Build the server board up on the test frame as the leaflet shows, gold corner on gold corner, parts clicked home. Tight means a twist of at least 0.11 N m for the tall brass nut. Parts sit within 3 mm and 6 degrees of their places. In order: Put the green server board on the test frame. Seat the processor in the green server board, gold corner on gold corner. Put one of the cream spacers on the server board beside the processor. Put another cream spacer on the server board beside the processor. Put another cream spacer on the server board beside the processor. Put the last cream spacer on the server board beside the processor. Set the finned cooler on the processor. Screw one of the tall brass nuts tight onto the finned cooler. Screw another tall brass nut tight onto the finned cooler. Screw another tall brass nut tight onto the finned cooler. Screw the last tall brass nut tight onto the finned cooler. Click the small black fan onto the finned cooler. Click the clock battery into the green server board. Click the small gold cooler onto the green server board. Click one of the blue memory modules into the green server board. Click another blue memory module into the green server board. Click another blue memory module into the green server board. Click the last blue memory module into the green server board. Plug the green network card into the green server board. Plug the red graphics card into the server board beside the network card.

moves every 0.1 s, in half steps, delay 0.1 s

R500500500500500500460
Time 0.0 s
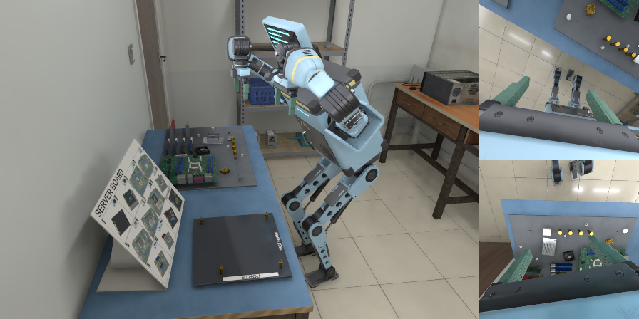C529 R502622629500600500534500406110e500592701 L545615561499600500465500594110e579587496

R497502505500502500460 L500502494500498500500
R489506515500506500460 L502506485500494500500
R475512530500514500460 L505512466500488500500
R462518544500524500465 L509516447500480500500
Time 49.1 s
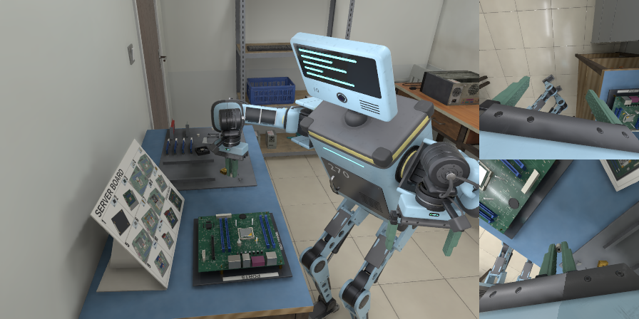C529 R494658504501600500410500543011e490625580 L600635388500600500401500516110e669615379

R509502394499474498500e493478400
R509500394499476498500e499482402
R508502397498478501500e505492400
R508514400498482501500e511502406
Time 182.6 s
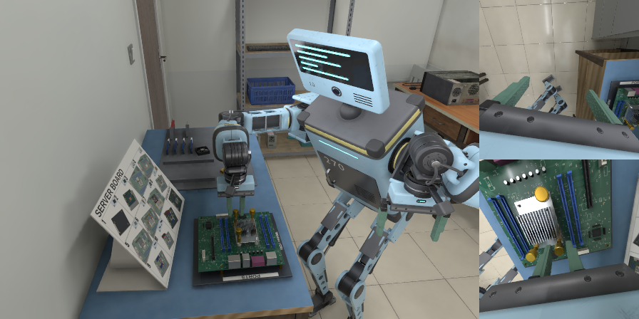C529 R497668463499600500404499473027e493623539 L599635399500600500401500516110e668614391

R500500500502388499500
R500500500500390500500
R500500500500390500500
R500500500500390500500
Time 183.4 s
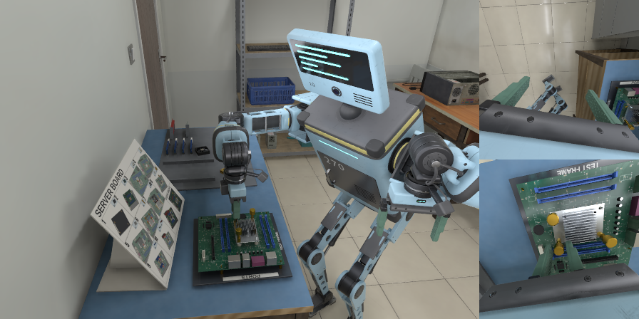C529 R497668463499600500528500404027e493624538 L599635399500600500401500516110e668614391

R500500500502390499500e502494496
R500500500500394500500
R500500500500400500500
R500502500500424500500
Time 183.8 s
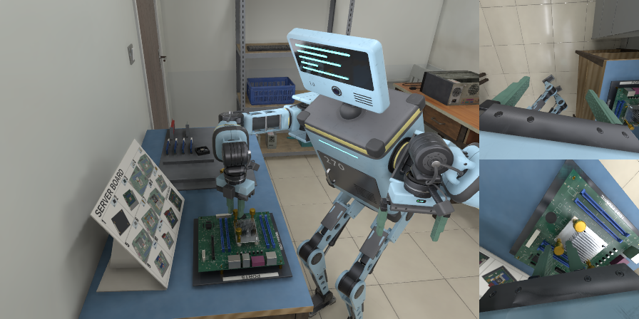C529 R497668463500600500593500463027e493624538 L599635399500600500401500516110e668614391

R500500500500464500500
hold
hold
R500500500500500500473
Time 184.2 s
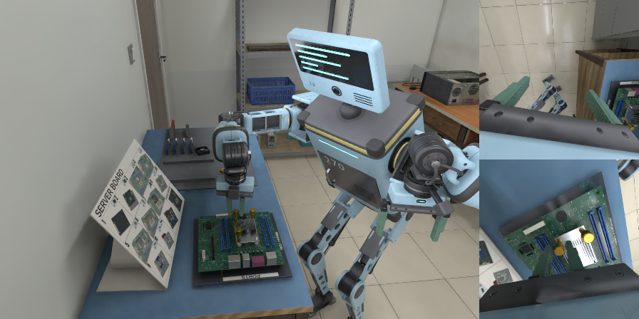C529 R497668463500600500599500488027e493624538 L599635399500600500401500516110e668614391

hold
hold
hold
R500500500500508500500
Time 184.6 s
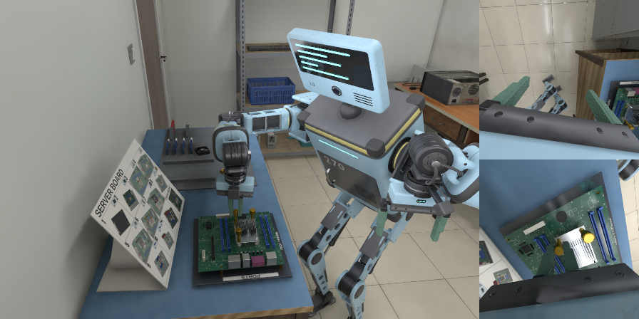C529 R497668463500600500599500488017e493624538 L599635399500600500401500516110e668614391

R500500500500540500500
R500500500500576500500
R500500500500598500500
R500500500500608500500
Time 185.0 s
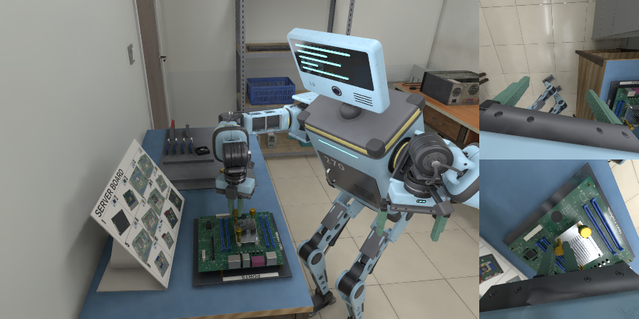C529 R497668463500600500587500451017e493624538 L599635399500600500401500516110e668614391

R500500500500610500500
R500500500500612500500
R500500500500612500500e500492497
R500500500501610502500
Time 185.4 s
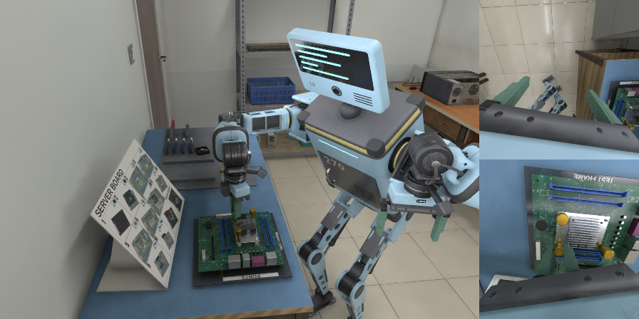C529 R497668463500600500522500403017e493624538 L599635399500600500401500516110e668614391

R500500500501610502500
R500500500501610502500
R500500500500610500500
R500500500501610502500
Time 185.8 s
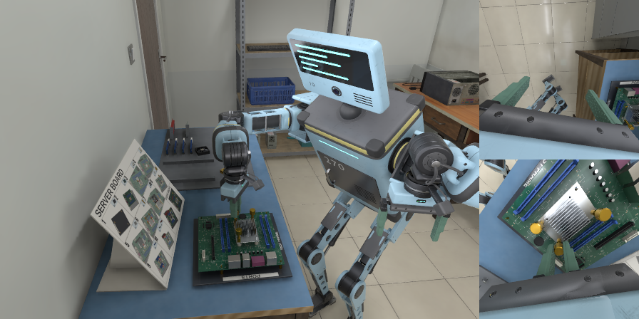C529 R497668463500600500443500418017e493623538 L599635399500600500401500516110e668614391

R500500500501610502500
R500500500500612500500
R500500500498610501500
R500500500501612502500
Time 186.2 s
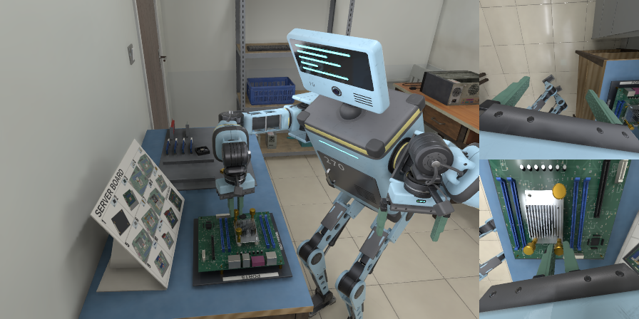C529 R497668463500600500401500487017e493623538 L599635399500600500401500516110e668614391

R500500500500610500500e500492503
R500500500498610501500
R500500500501610502500
R500500500500610500500
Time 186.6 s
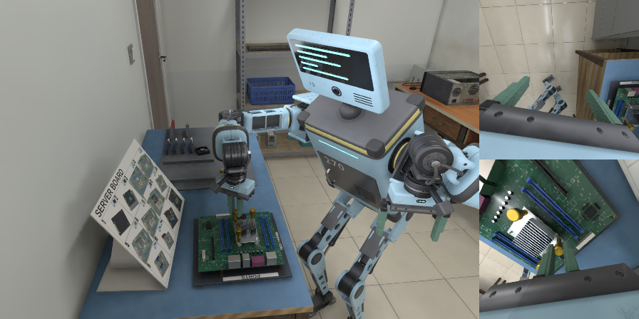C529 R497668463500600500424500565017e493622538 L599635399500600500401500516110e668614391

R500500500500612500500
R500500500501610502500
R500500500501610502500
R500500500500610500500
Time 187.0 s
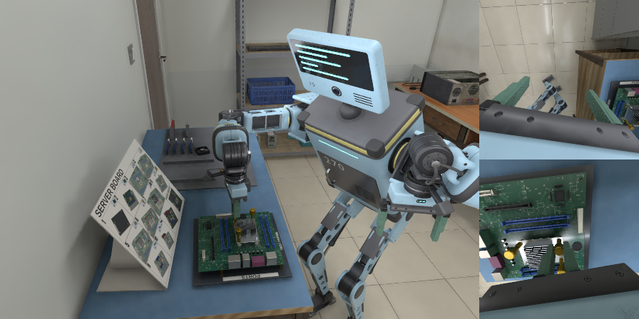C529 R497668463500600500496500600017e493622539 L599635399500600500401500516110e668614391

R500500500500612500500
R500500500501610502500
R500500500501604502500e502488499
R500498500500592500500
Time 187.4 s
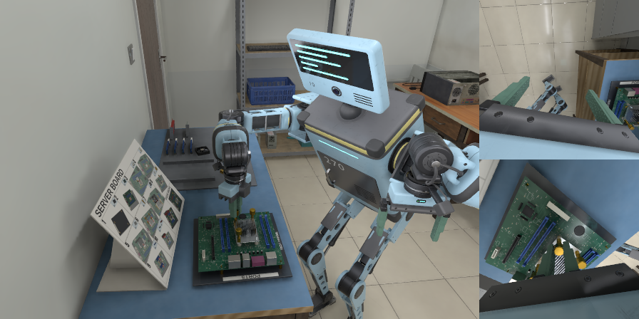C529 R497668463500600500564500577017e493622539 L599635399500600500401500516110e668614391

R500498500500556500500
hold
hold
hold
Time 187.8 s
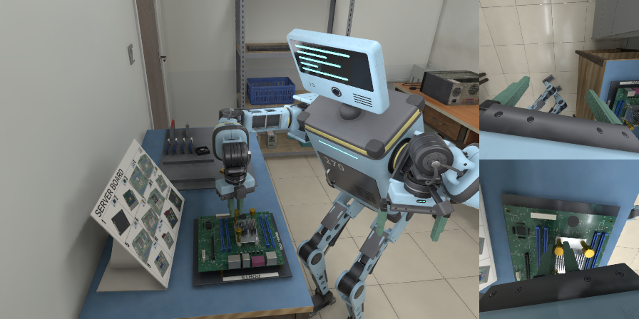C529 R497668463500600500591500542017e493621539 L599635399500600500401500516110e668614391

hold
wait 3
R500498500500500500510
hold
hold
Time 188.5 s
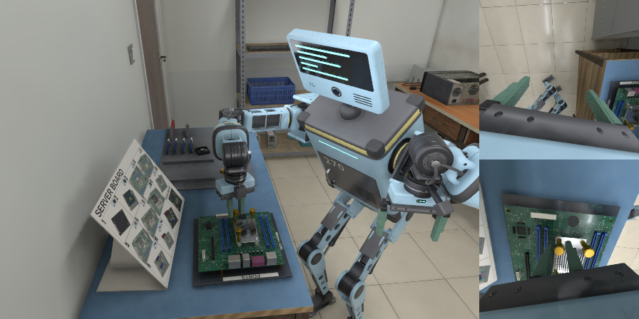C529 R497668463500600500591500542027e493621539 L599635399500600500401500516110e668614391

hold
R500500500500480500500
R501500502500442500500
R501500502500410500500
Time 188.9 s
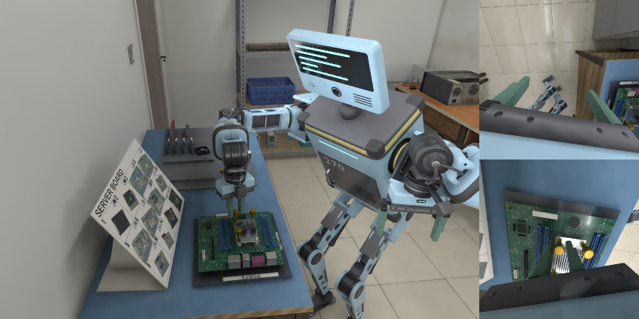C529 R497667463500600500585500553027e493621539 L599635399500600500401500516110e668614391

R500500500500396500500
R500500500500392500500
R500500500500390500500
R500500500500388500500
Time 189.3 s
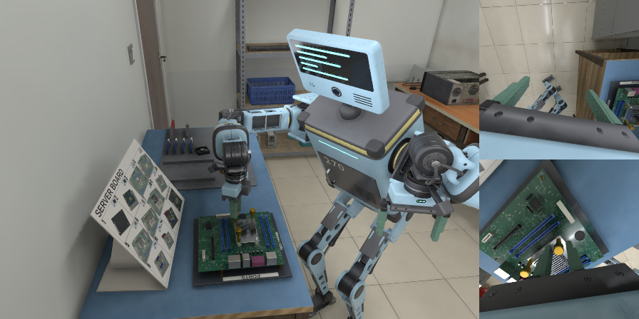C529 R498667463500600500513500599027e493622539 L599635399500600500401500516110e668614391

R500500500500390500500
R500500500500390500500
R500500500500388500500
R500502500500390500500
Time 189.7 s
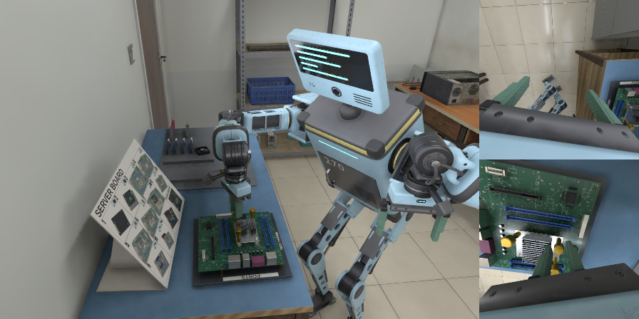C529 R497667463500600500434500576027e493623539 L599635399500600500401500516110e668614391

R500502500500392500500
R500500500500390500500
R500498500500388500500e500494503
R500498500500390500500
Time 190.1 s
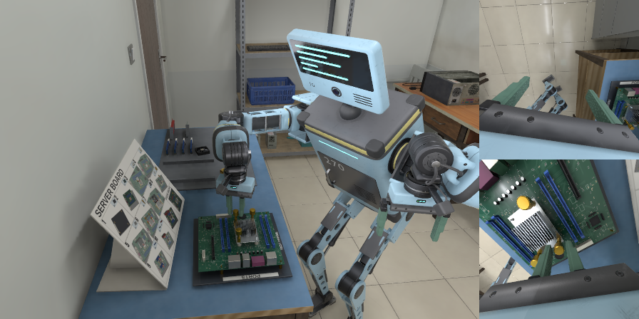C529 R497668463500600500401500513027e493623539 L599635399500600500401500516110e668614391

R500500500500390500500
R500502500500390500500
R500500500500390500500
R500500500502390499500
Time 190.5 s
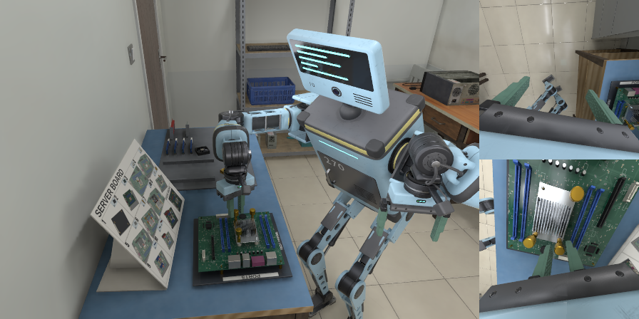C529 R497668463499600500424499436027e493623539 L599635399500600500401500516110e668614391

R500500500502388499500
R500500500500388500500
R500500500500390500500
R500500500500392500500
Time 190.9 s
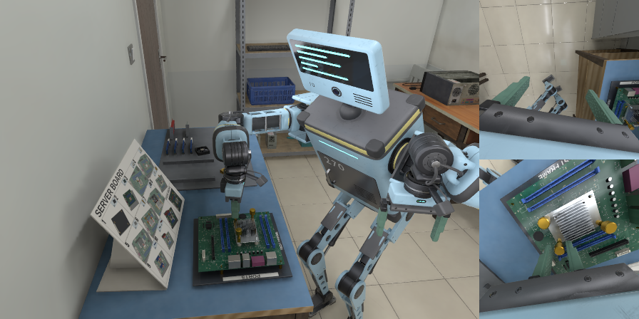C529 R497668463500600500507500400027e493624538 L599635399500600500401500516110e668614391

R500500500500388500500
R500500500500388500500
R500500500500390500500
R500500500500394500500
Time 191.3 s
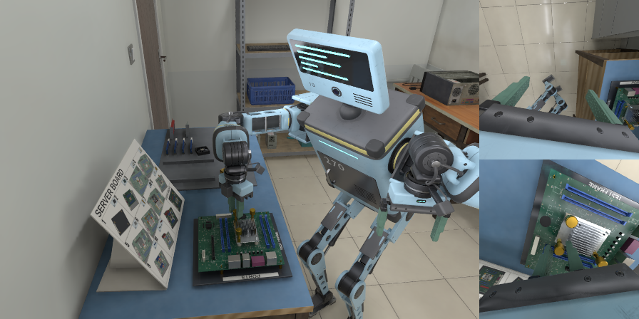C529 R498667463500600500579500438027e493624539 L599635399500600500401500516110e668614391

R500500500502400499500
R500500500500426500500
R500500500500464500500
hold
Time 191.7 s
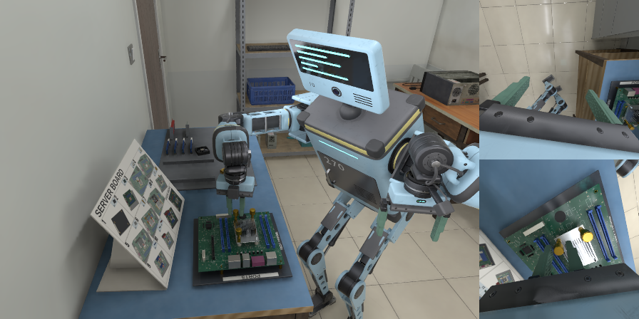C529 R497667463500600500599500487027e493625538 L599635399500600500401500516110e668614391

hold
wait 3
R500502500
hold
hold
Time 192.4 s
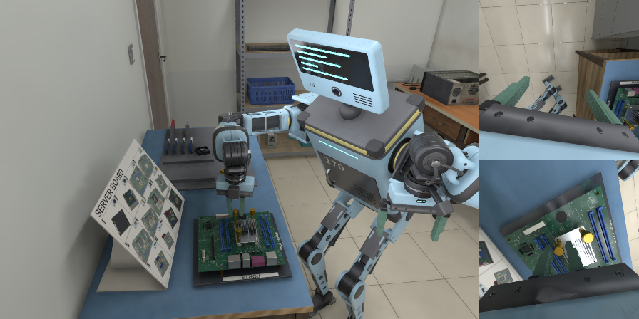C529 R497668463500600500599500487027e493625538 L599635399500600500401500516110e668614391

hold
R500500500500500500473
hold
hold
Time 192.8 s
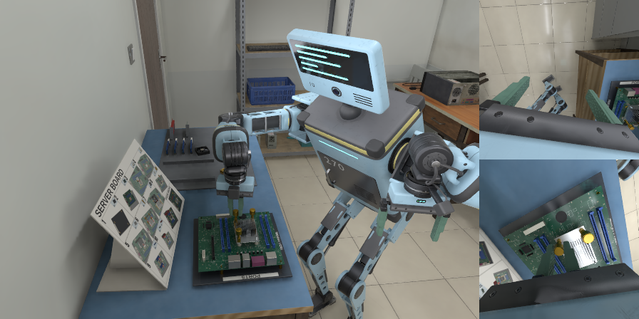C529 R497668463500600500599500487017e493625538 L599635399500600500401500516110e668614391

hold
R500500500500520500500e500492503
R500500500500558500500
R500500500500588500500
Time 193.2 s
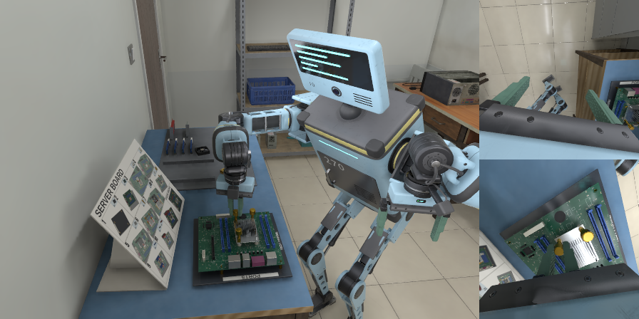C529 R497668463500600500595500468017e493624539 L599635399500600500401500516110e668614391

R500500500500604500500
R500500500500608500500
R500500500500612500500
R500500500501610502500
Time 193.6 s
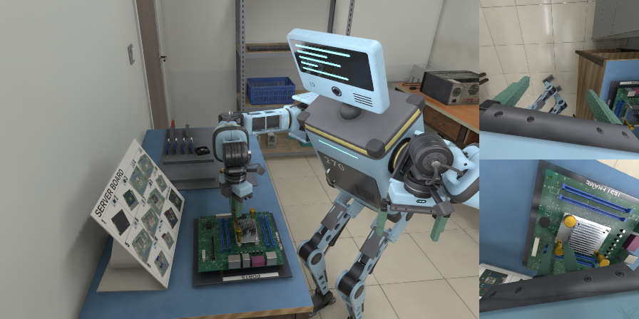C529 R498668463500600500542500409017e493624538 L599635399500600500401500516110e668614391

R500500500501610502500
R500500500500610500500
R498500501500610500500
R498500501501612502500e500492503
